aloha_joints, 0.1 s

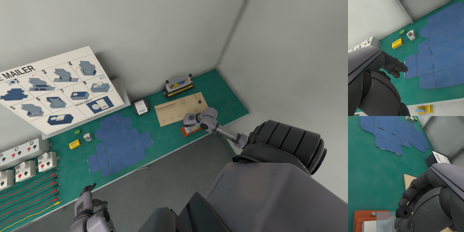R joints -32 22 120 37 -53 -31, 287 -285 916, 1 2 -100, 82 57 2, 17, tips 15 31 124, 22 62 125, 5 64 125, -12 43 56, -28 40 51. L joints -20 24 124 14 -65 14, 381 348 1005, 0 0 -100, -100 0 0, 96, tips 15 12 123, 26 -105 124, 5 -106 125, -16 -106 122, -40 -102 103. Torso joints 642. Base. Camera 197 -42 1729, 24 -27 -93, -74 -67 0
[-0.347, 0.412, 2.162, 0.243, -1.142, 0.248, 1.00, 0.015, 0.012, 0.123, 0.026, -0.105, 0.124, 0.005, -0.106, 0.125, -0.016, -0.106, 0.122, -0.040, -0.102, 0.103, -0.560, 0.378, 2.099, 0.650, -0.921, -0.542, 0.18, 0.015, 0.031, 0.124, 0.022, 0.062, 0.125, 0.005, 0.064, 0.125, -0.012, 0.043, 0.056, -0.028, 0.040, 0.051, 0.642, 0.000, 0.000, 0.000]

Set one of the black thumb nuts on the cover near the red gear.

[-0.347, 0.413, 2.162, 0.244, -1.142, 0.248, 1.00, 0.015, 0.012, 0.123, 0.026, -0.105, 0.124, 0.005, -0.106, 0.125, -0.016, -0.106, 0.122, -0.040, -0.102, 0.103, -0.559, 0.375, 2.096, 0.650, -0.920, -0.545, 0.02, 0.016, 0.046, 0.119, 0.021, 0.055, 0.123, 0.005, 0.056, 0.123, -0.012, 0.043, 0.056, -0.027, 0.040, 0.051, 0.642, 0.000, 0.000, 0.000]
